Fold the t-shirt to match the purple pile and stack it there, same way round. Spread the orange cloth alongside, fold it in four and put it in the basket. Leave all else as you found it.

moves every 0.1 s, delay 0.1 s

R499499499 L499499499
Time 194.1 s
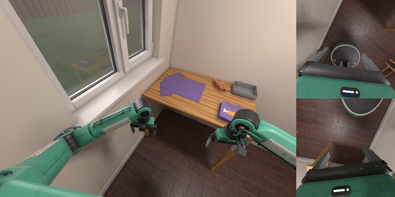C542 R591639313500600500401500514110e654597246 L496649340500600500599500485110e413623312 E508542

E499510
E496532
E493557
E491569
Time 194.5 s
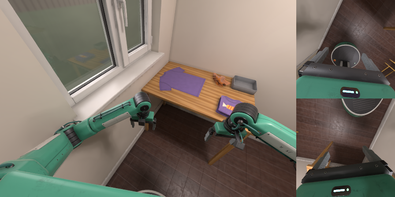C548 R590637316500600500401500513110e653595249 L494647341500600500599500486110e412621312 E508548

E492558
hold
hold
hold
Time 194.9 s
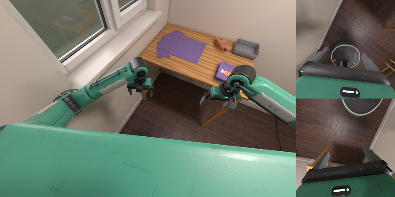C560 R587633322500600500401500510110e653591257 L491643344500600500599500489110e409617313 E506560

hold
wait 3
B500500498
B500500495
B500500491
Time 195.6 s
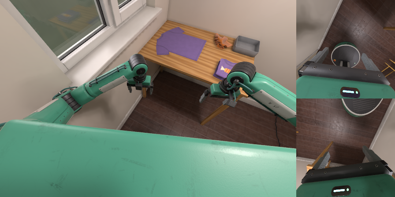C560 R587633322500600500401500510110e653591257 L491643344500600500599500489110e410617313 E506560

B500500492
hold
hold
hold
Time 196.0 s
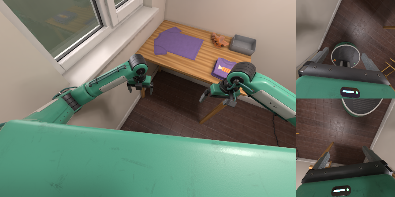C560 R587633322500600500400500510110e653591257 L491643344499600500599500489110e409617313 E506560

hold
hold
hold
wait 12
B499498500
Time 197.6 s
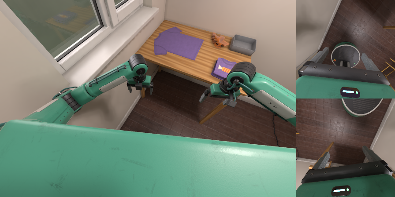C560 R587633322500600500401500510110e653591257 L491643344500600500599500489110e409617313 E506560

B497489500
B493474500
B489460500
B487452500
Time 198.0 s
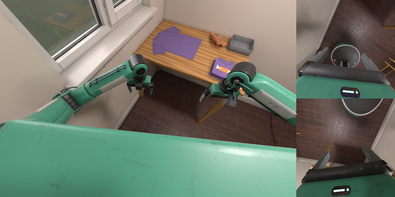C560 R588633321500600500401500510110e655591256 L492644344500600499599500489110e411617312 E506560

B487452500
B489459500
B492472500
B497488499
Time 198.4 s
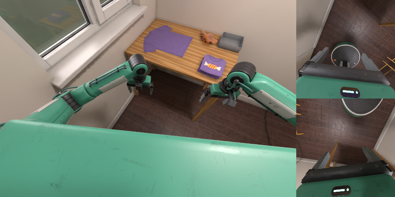C560 R586634322499600500401499510110e650591258 L490643345499600500599501489110e407617313 E506560

B500499491
B501502476
B500501459
B500500446
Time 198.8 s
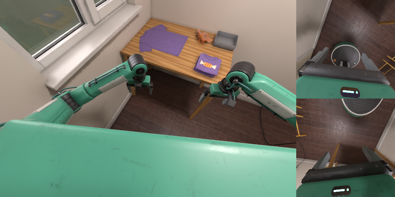C560 R588633322500600500401500510110e654591257 L492644344500600499599500489110e411617312 E506560

B500499437
B500499433
B500500435
B500500442
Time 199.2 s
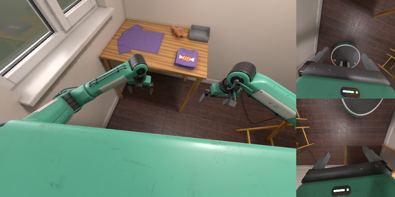C560 R587633322500600500401500510110e652591257 L491643344499600500599501489110e409617313 E506560

B500500452
B500500467
B500500484
B502500496
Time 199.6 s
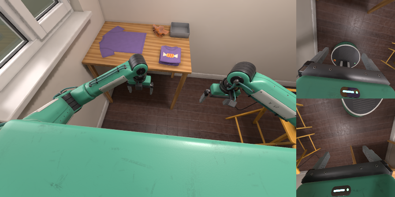C560 R587633322500600500400500510110e652591257 L491643345499600500599501489110e409617313 E506560

B507501500
B513502500
B520502500
B526502500
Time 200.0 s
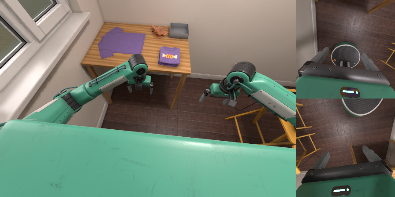C560 R587633322500600500401500510110e653591258 L491643345500600500599500489110e409617314 E506560

B531502500
B536503500
B541504500
B546505500
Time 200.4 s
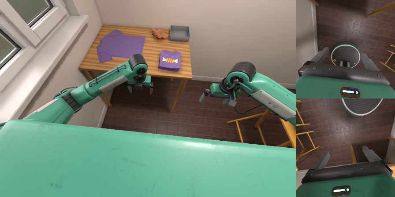C560 R587633322500600500400500510110e653591258 L491643345500600500599500489110e409617313 E506560

B550505500
B553505500
B556505499
B559505499
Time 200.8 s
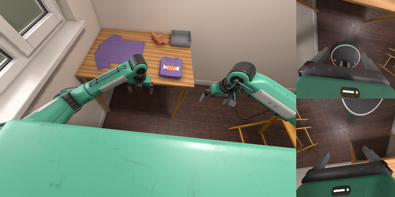C560 R587633322500600500400500510110e653591257 L491643345500600500599500489110e409617313 E506560

B561505500
B562505500
B563506499
B563506499
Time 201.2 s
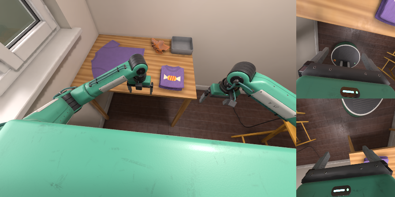C560 R587633322500600500401500510110e653591257 L491643345500600500599500489110e409617313 E506560

B562506500
B561505500
B559505499
B557505499
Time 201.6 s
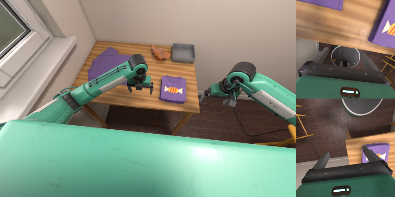C560 R587633322500600500401500510110e653591257 L491643344500600500599500489110e409617312 E506560

B554505500
B550505500
B546504500
B542504500
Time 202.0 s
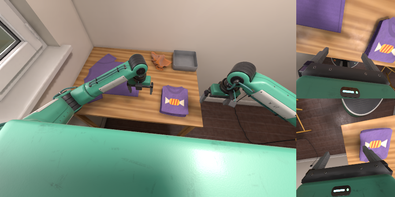C560 R587633321500600500400500510110e653591256 L491643344500600500599500489110e409617312 E506560

B538503500
B532503499
B527502499
B521502500
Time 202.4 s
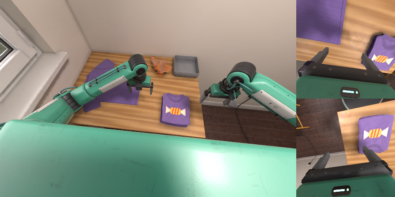C560 R587633321500600500401500510110e653591256 L491643344500600499599500489110e409617312 E506560

B515501500
B508501500
hold
hold
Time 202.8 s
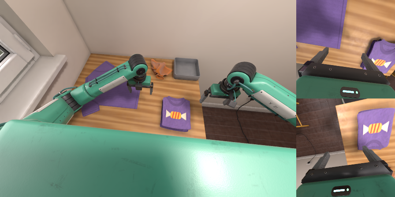C560 R587633321500600500400500510110e653591256 L491643344500600500599500489110e409617312 E506560

hold
hold
hold
R499498500 L499499500
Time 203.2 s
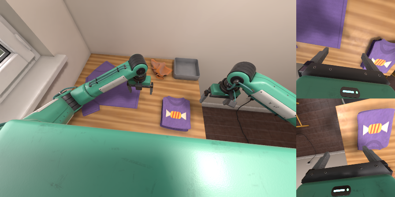C560 R587633322500600500401500510110e653591257 L491643344500600500599500489110e409617313 E506560

R499493499e499495501 L499494499e500494500
R499486498e499487501 L499486498e500486500
R499479498e499481501 L499478498e501480501
R499474499e500479502 L499474499e501478502
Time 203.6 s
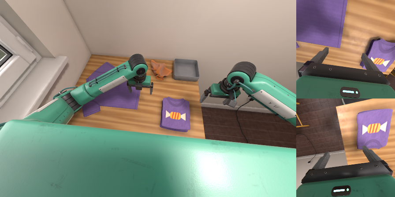C560 R587633322500600500400500510110e653591257 L491643344500600500599500489110e409617313 E506560

R499474499e499479503 L499474500e501478502
R499476499e499480502 L499477499e501479501
R499479499e499480501 L499480499e501480500
R499478499e499480502 L499479499e501479500
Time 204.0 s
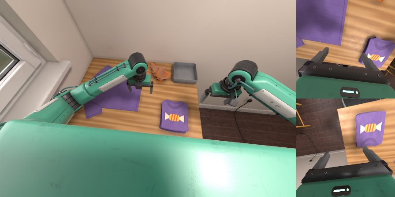C560 R587632322500600500400500510110e653590257 L491642344500600500599500489110e409617313 E506560

R499478499e499480502 L499478499e500478501
R499479499e499480502 L499479499e500479501
R499483499e499482501 L499483499e500481499
R499489499e498486500 L499489499e500485498
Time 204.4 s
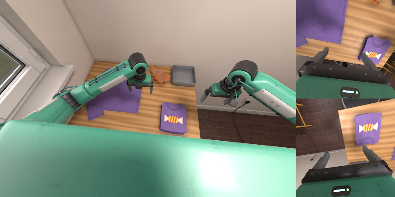C560 R587632322500600500401500510110e653590257 L491642344500600500599500489110e409617313 E506560

hold
R499499499
hold
L499498499
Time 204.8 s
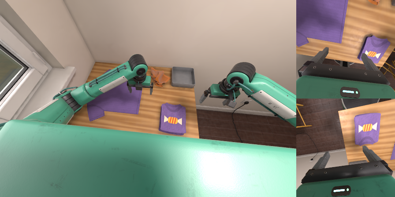C560 R587633322500600500401500510110e653591257 L491644344499600500599500489110e409617313 E506560

hold
hold
L499499500500501499500
L499499501500503499500e501502498
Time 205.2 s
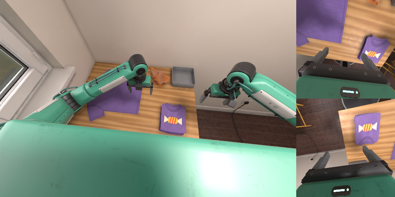C560 R587633322500600500400500510110e653591257 L491643344500600500599500489110e409617312 E506560

L500499502501505498500e502505496
L500499503501506497500e503507494
L499499504501508496500e503509492
L498500505502510496500e503511490
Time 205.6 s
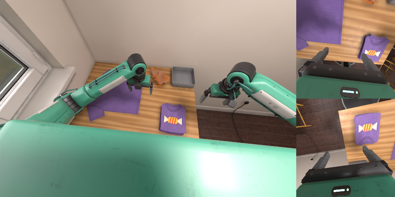C560 R587633322500600500401500510110e653591257 L491643346504600500598496479110e410621310 E506560

L497500507502512496500e504512489
L496500508503513495500e504513487
L494502509504514495500e504515484
L490503510504516495500e505517481
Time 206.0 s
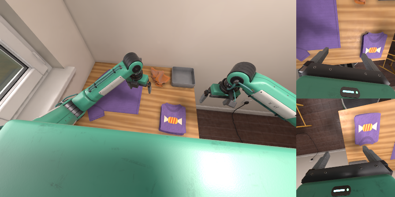C560 R587633322500600500400500510110e653591257 L490644350512599503591491461110e411626304 E506560

L487505511504516496500e505517479
L483507511505516496500e505517478
L479509510506517497500e504517476
L475511509507518498500e504517474
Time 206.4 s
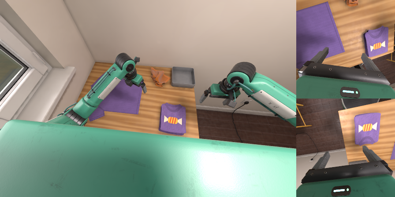C560 R587633322500600500400500510110e653591257 L483647355519598506578489439110e413634294 E506560

L471513508507518499500e505517472
L466516506506517500500e505516470
L462519503506517501500e505515469
L458522500506517502500e504514468
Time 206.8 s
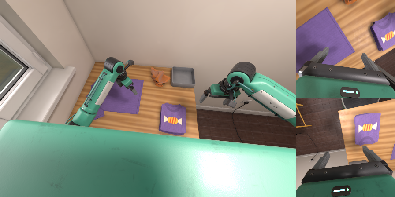C560 R587633322500600500401500510110e653591257 L470654358522597509559494420110e415641281 E506560

L455524496506516504500e504513468
L452525492505516505500e504511468
L450526488504516506500e504510468
L449527484502516506500e504508469
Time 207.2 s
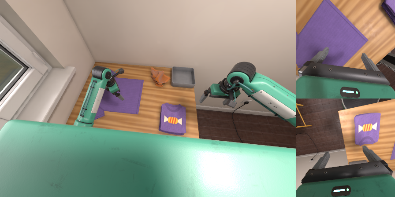C560 R587633322500600500400500510110e653591257 L449665356519598511538504408110e416646266 E506560

L449526480501515507500e504507470
L450525477501514507500e504505470
L452524474500514507500e504504471
L454522472498513507500e503503474
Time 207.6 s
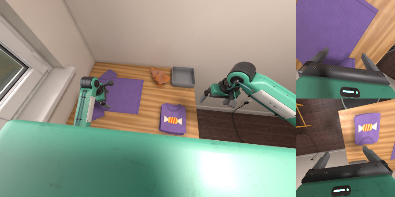C560 R587633322500600500401500510110e653591257 L428676347512599509517507402110e418649252 E506560

L457520471498512506500e502502477
L461517472497511506500e502501478
L466515473497510505500e502500481
L470512475497508504500e502500484
